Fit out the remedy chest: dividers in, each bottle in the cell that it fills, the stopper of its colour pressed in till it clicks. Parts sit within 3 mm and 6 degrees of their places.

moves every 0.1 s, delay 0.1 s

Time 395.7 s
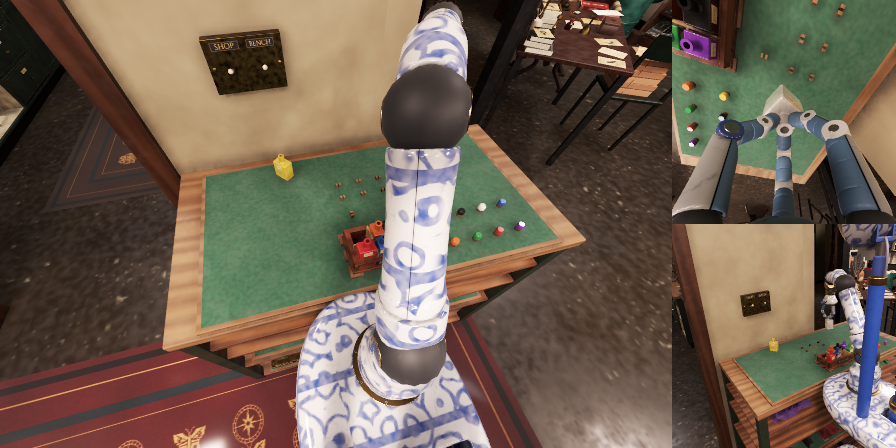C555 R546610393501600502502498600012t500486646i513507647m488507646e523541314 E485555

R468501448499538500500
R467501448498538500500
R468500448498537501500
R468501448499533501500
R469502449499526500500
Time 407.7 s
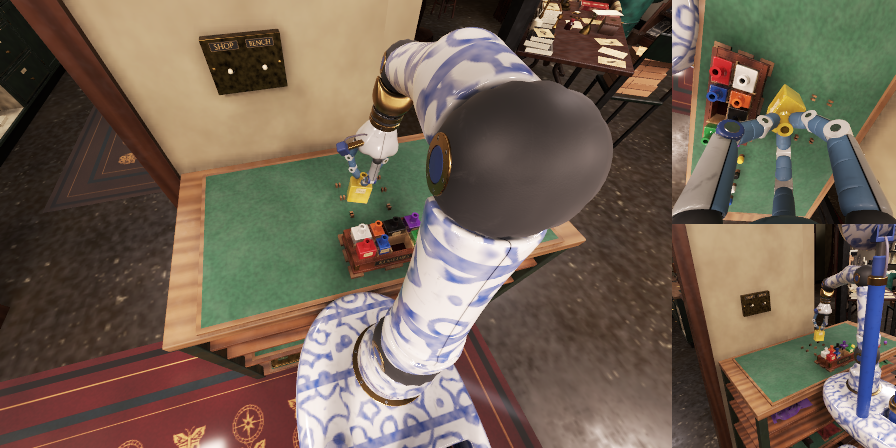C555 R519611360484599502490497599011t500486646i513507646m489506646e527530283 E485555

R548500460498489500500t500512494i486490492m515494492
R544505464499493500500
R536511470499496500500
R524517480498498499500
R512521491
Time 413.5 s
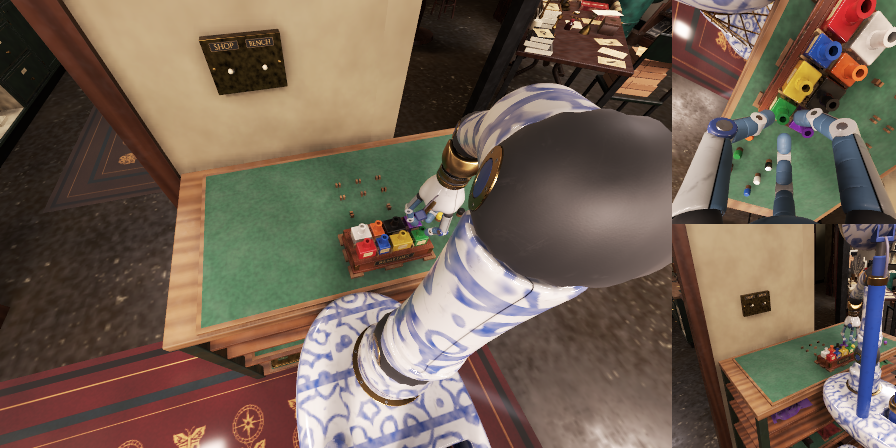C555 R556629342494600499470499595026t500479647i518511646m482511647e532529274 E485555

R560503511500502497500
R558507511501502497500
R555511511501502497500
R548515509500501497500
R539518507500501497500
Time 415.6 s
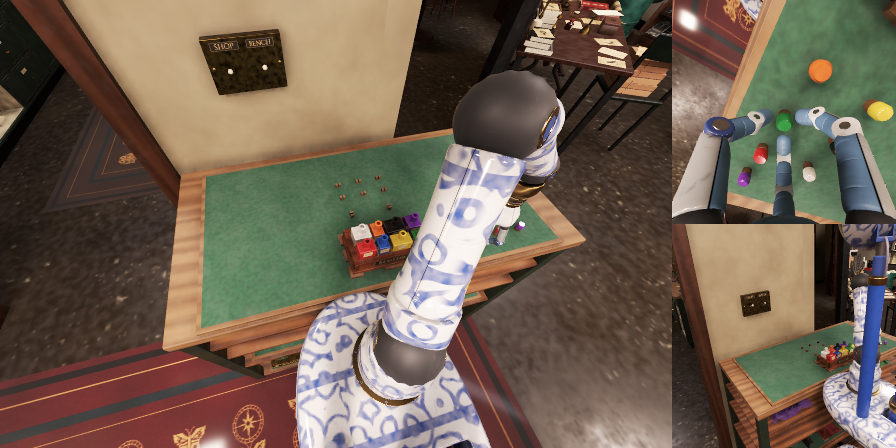C555 R599654349500600499473501596031t500476647i521512646m479512647e544543315 E485555

hold
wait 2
Rt500506500i496498500m504498500
hold
Rt500506500i496498500m504498500
Rt500506500i496498500m505498500
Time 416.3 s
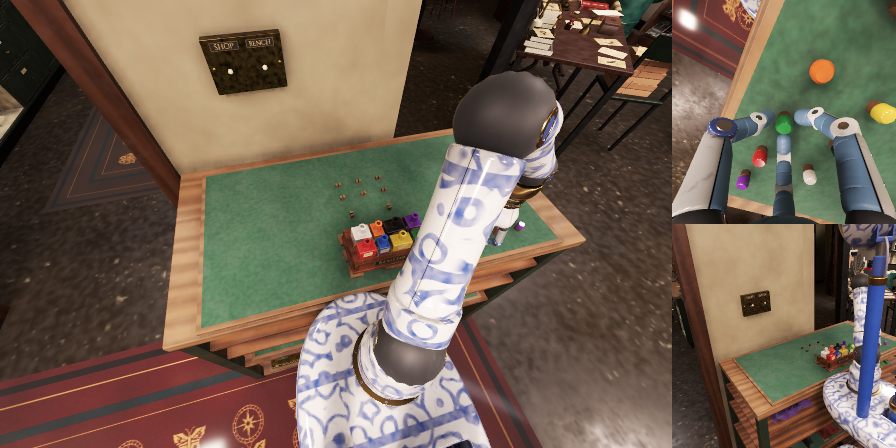C555 R599655349500600500473500596025t500480647i519511647m482511647e544543315 E485555

Rt500506500i496498500m504498500
Rt500503500i496497500m504497500
Rt500502499i499499499m501499499
Rt500508496i492495496m508495496
Rt500514493i486492491m515491491
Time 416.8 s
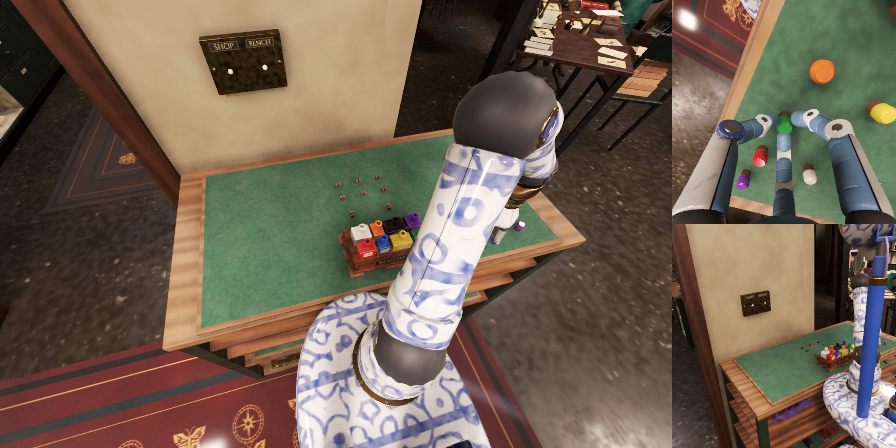C555 R599655349500600500474500596018t500484648i515509647m485509647e544543315 E485555

Rt500517491i481489489m520489488
R500495500m519489488
R499484500
R498475500
R498470499m518489489
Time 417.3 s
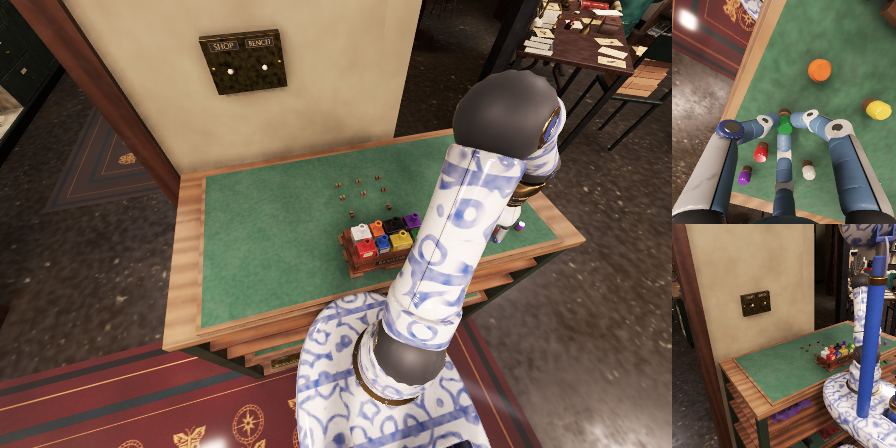C555 R599651349500600500473500596015t500486647i514509646m486508646e543542313 E485555

R495467499
R492467499
R487469498500500500500
R481471497
R470474494
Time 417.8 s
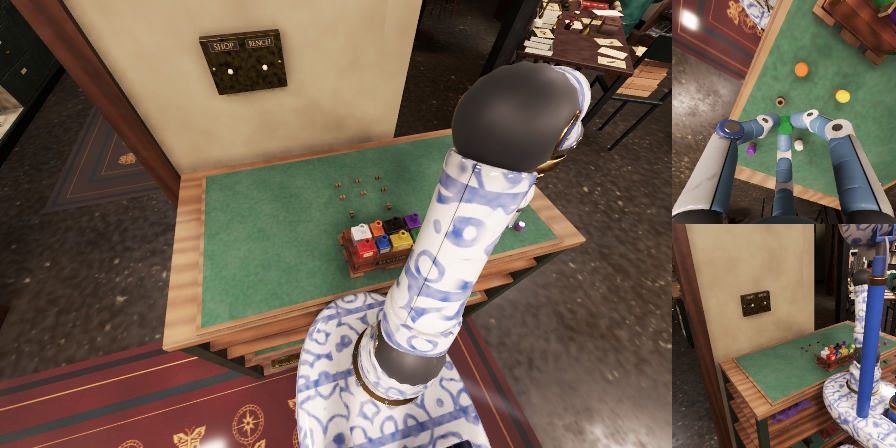C555 R595633349500600500474500596015t500486647i514509646m486508646e538536303 E485555

R457479492
R446487491500500500500
R441495490
R445502491
R453506493
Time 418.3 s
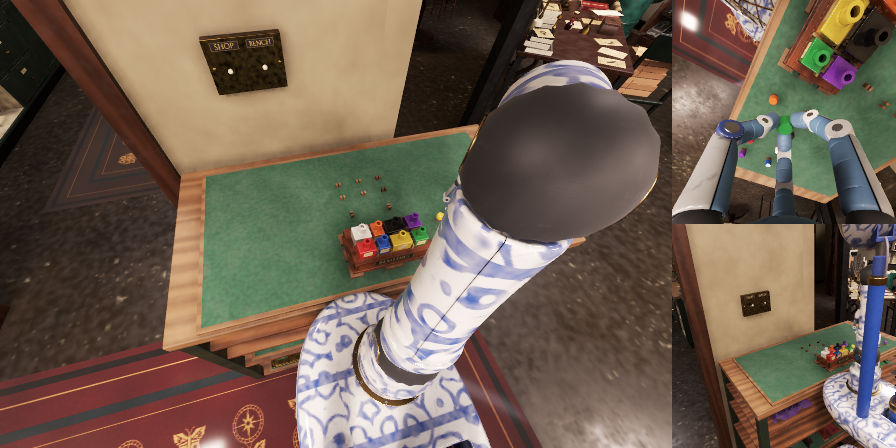C555 R571623345502600501474500596015t500486647i514509646m486508646e532529280 E485555

R464510494
R476514496
R487513499
R496507500
hold
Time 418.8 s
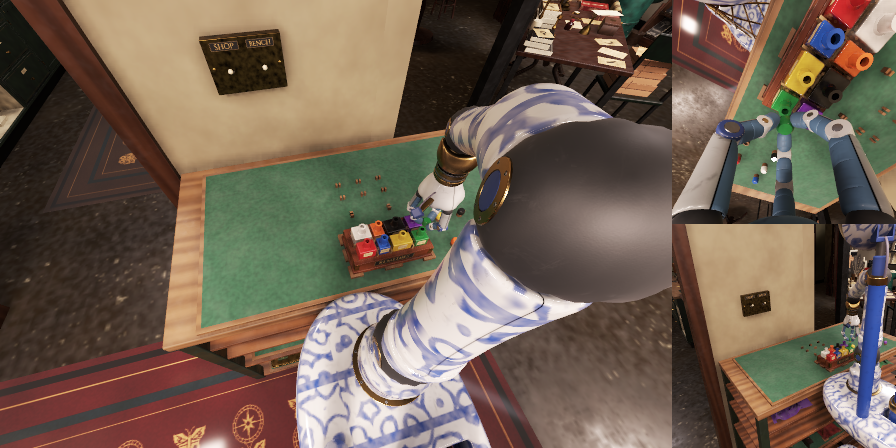C555 R554628342502600500474500596015t500486646i514509646m486508646e532529272 E485555

hold
hold
R500502500
hold
R500501500
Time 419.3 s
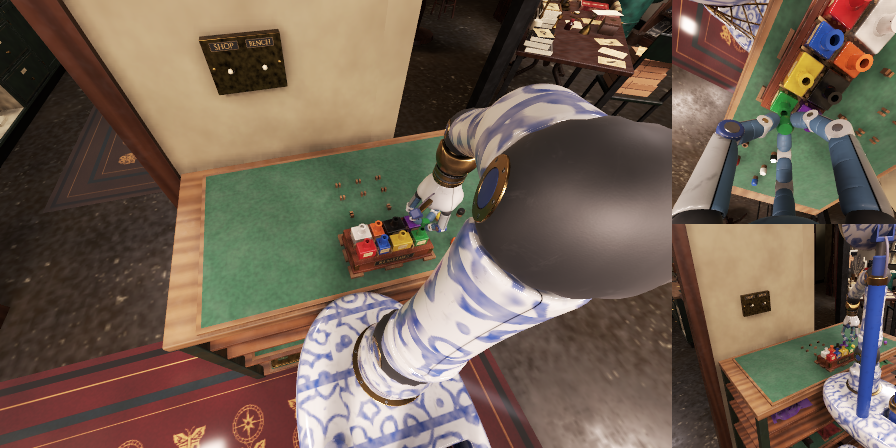C555 R554628342501600500474500596015t500486646i514509646m486508646e532529273 E485555

hold
R500503499t500522487i474484482m526484481
R500506498501500500500t500528482i468480474m532480473
R500508499i468480473m533480472
R501508500t500528481
R501509500
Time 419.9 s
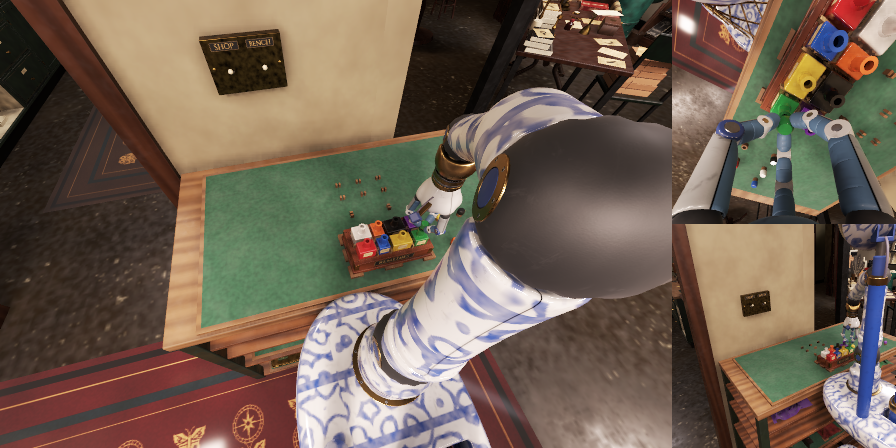C555 R554631341501600501474499596014t500486646i514508646m487508646e532529273 E485555

R500511500
R500512500
R500513500
R500515500
R500514500
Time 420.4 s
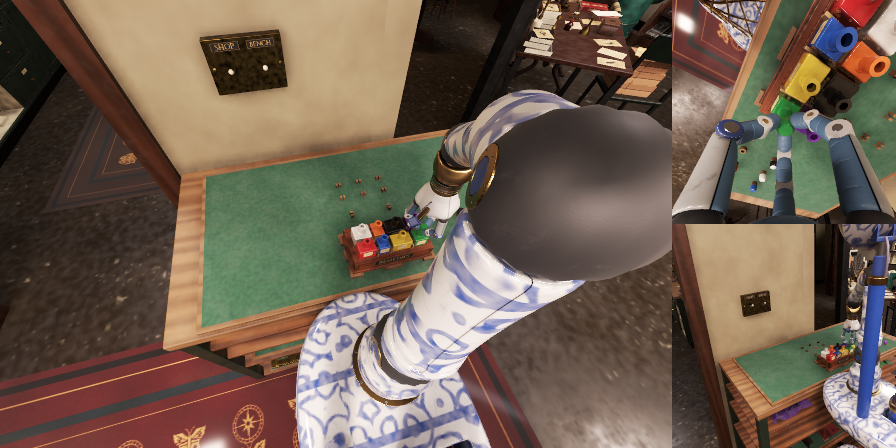C555 R554634342501600502473499596014t500487645i514509645m487508645e532529276 E485555

R500510500
R500504500
R499500500
R500498500
R500497500
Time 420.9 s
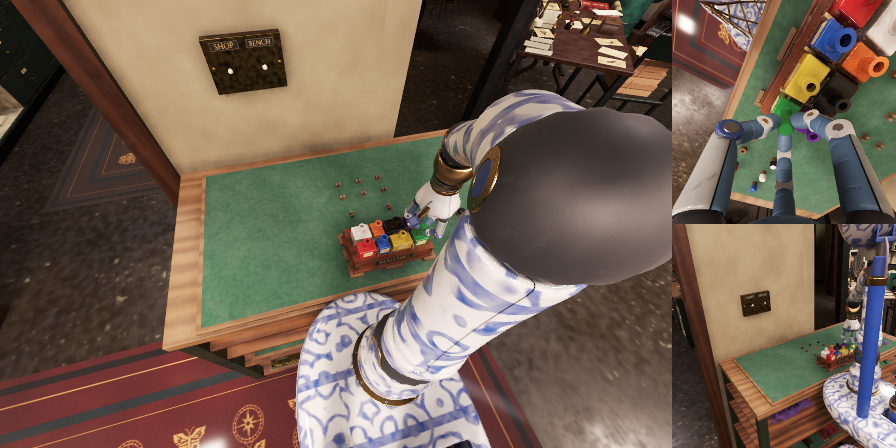C555 R554633341501600501473499596014t500487646i514509645m487508645e531529275 E485555

hold
hold
R500500500
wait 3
R500503500t500515492i482489489m518489489
R500504500t500499500i499500500m501500500
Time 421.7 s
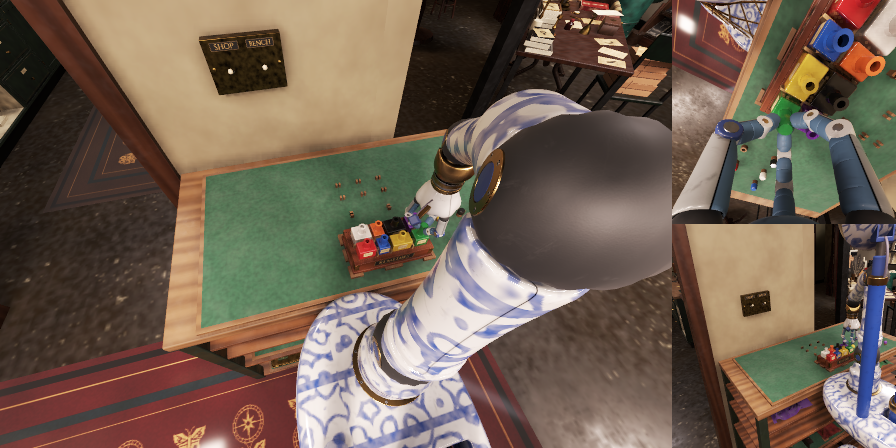C555 R554632341501600501474499596014t500487646i514508645m487508645e532529274 E485555

Ri501500500m499500500
R500499500t500499500i501501500m499501500
R500490500t500499499i501501499m499501499
R503482501t500498499i501501499m499501499
R517483503t500497499i502501499m498501499
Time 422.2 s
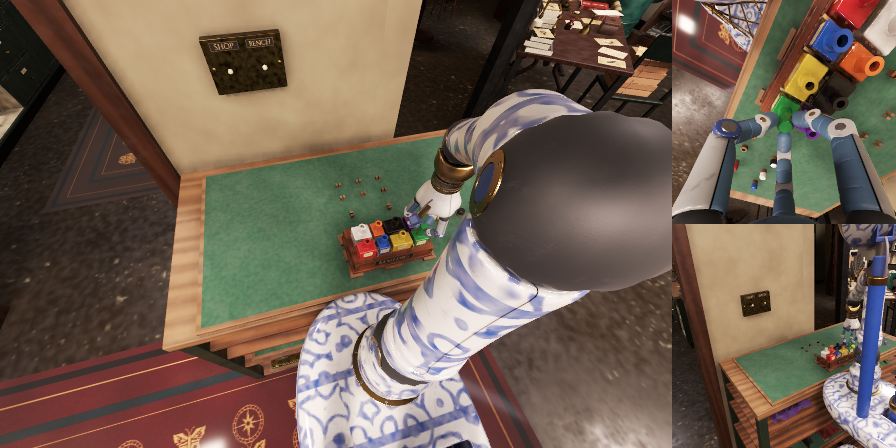C555 R554631341501600501474499596019t500484646i516510646m485509646e532529273 E485555

R533488507t500496501i502501501m498501501
R546494510t500496501m498501501
R552498511m498501501
R556500512i501500501
R558501513
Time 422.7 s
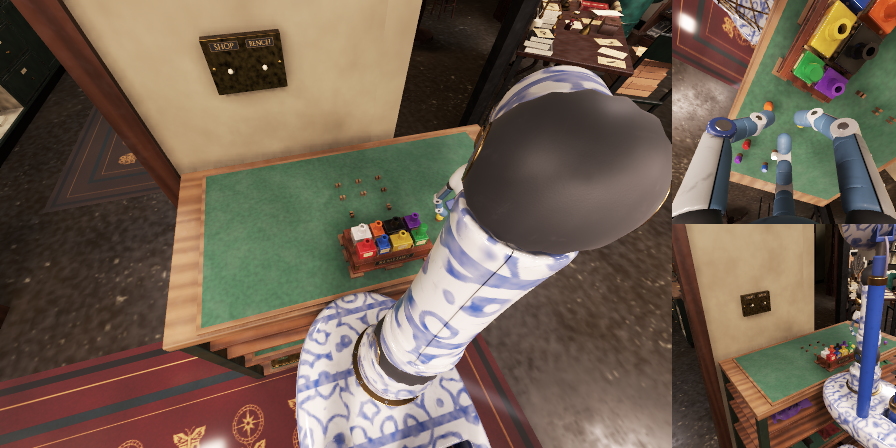C555 R573624345500600501473499596026t500479646i518511646m482511646e532530282 E485555

R558504513
R557509512500500500500
R551515510
R542519509500500499500
R532522507
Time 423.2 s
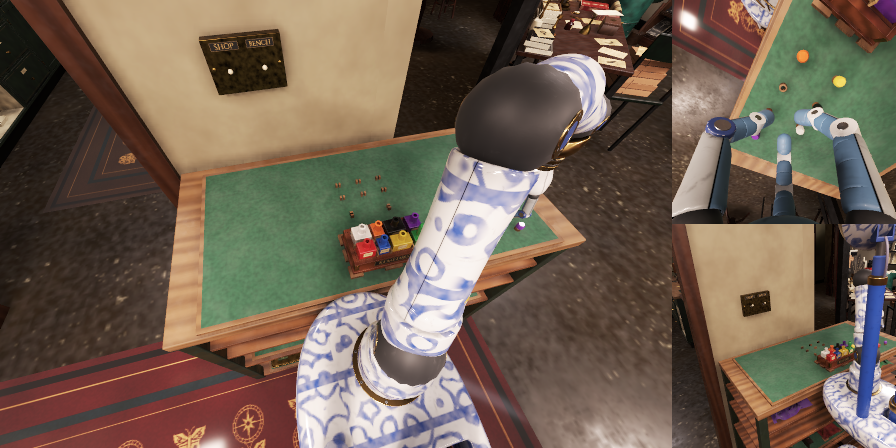C555 R603627351499600500473500596027t500479646i519511647m482511646e541538307 E485555

R524526505
R517530503
R511532502e509513515
R506529501
R502523501
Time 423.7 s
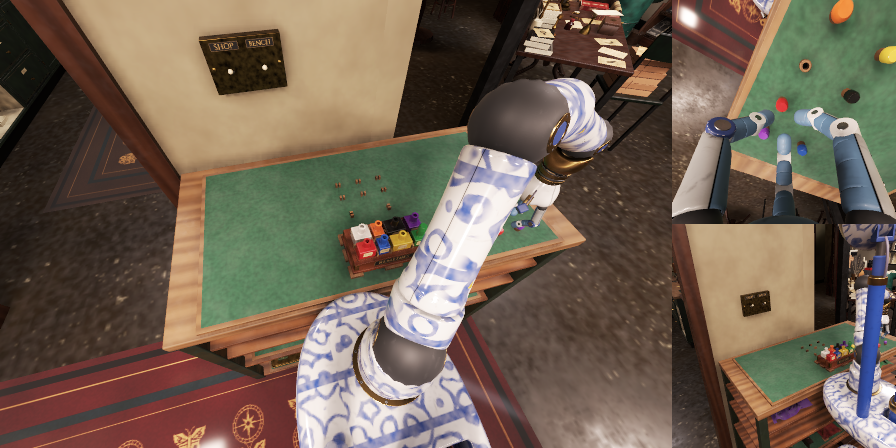C555 R616642354499600500473500596027t500479646i519511647m482511646e551547318 E485555

R500513500
hold
hold
hold
hold
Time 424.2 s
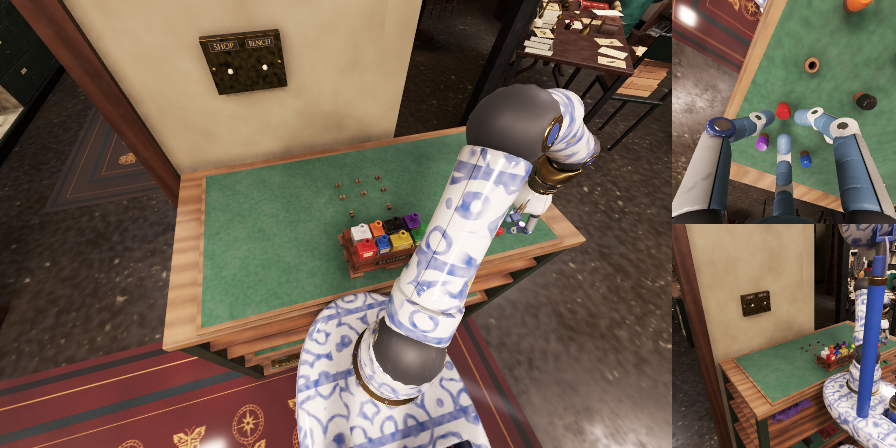C555 R616648354500600500473500596027t500479646i519511647m482511646e552549320 E485555

R500508499t500497500i502501500m498501500
R499515498
R499517499
R499515500
R500510500
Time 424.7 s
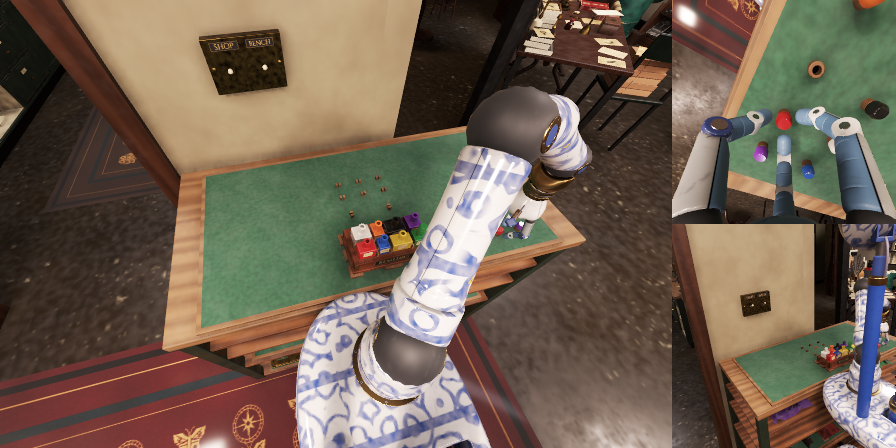C555 R616653354500600500473500596032t500476646i521512647m480512646e553550321 E485555

hold
hold
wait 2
Rt500504500i495497500m504498500
hold
Rt500504500m504498500
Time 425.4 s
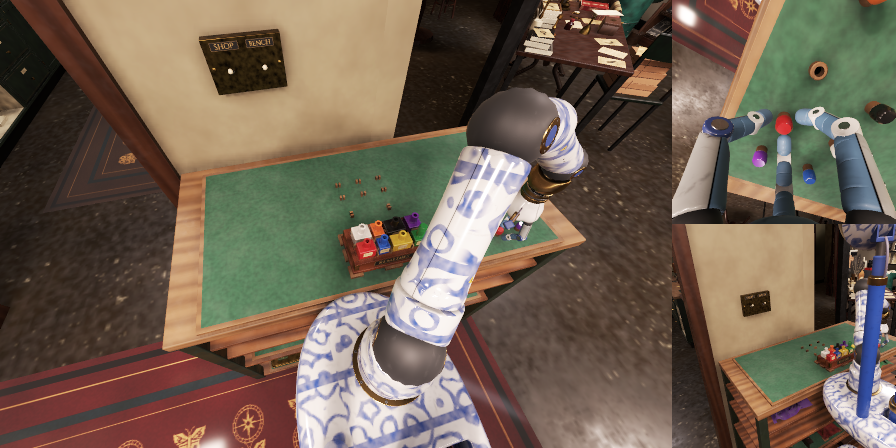C555 R616655353500600500473500596029t500477646i519511647m481511646e553551322 E485555

Rt500504500i495497500m504497500
Rt500504500i495497500m504497500
Rt500504500i495497500m504497500
Rt500504500i499499499m499500500
Rt500502499i495497497m504498498
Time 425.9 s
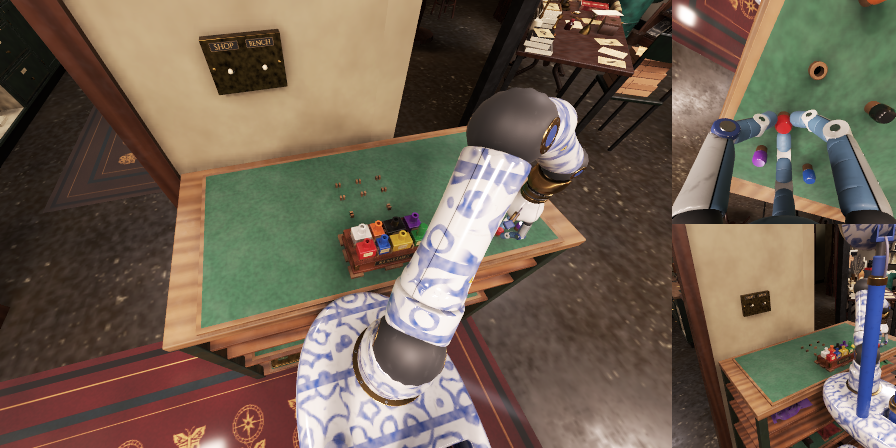C555 R616655354500600500473500596018t500483647i514508648m485509647e553551322 E485555

Rt500507496i488493493m512493494
Rt500512493i482489489m518490489
R500496500t500510495i486492492m514492492
R500485500i486492492
R499476500i485492492
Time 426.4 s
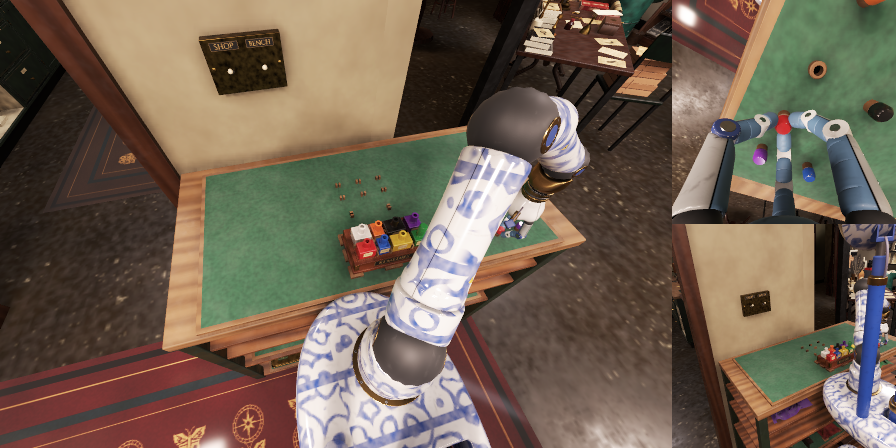C555 R616653353500600500473500596015t500484646i513507646m486508646e553551322 E485555

R498471500t500510495m514492492
R495469499
R491469498t500511495m515491492
R488470497t500512494i483491490m517490490
R484472497t500514493i481490488m518489489
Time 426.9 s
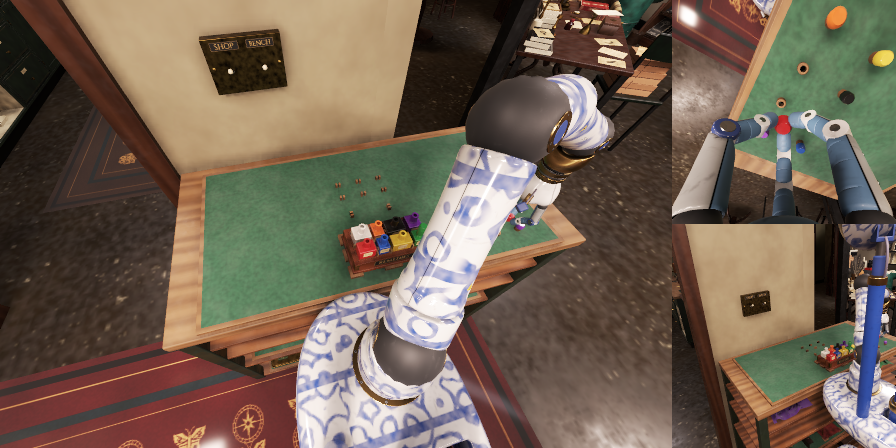C555 R613636353500600501474500596015t500484646i513507646m486508646e548544315 E485555

R478475495i481490489
R471477493
R461479492
R451483490
R445490488
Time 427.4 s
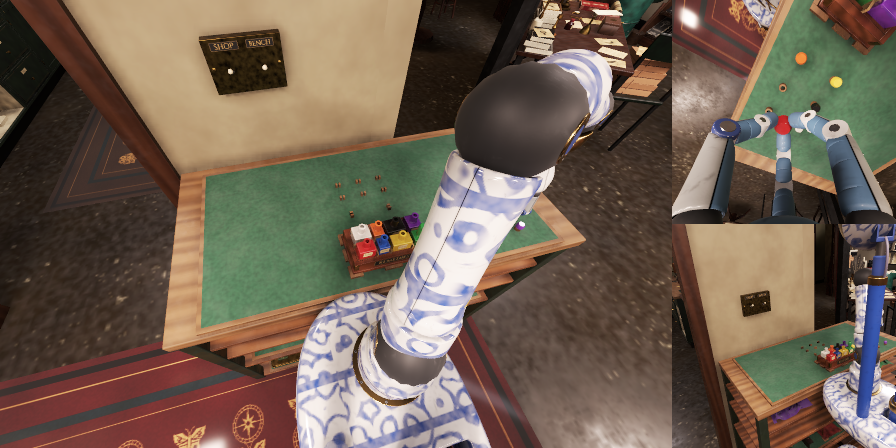C555 R597622349501600501474499596015t500484646i512507646m486508646e538535302 E485555

R443496487
R442499487
R441501487
R441501487
R442501488
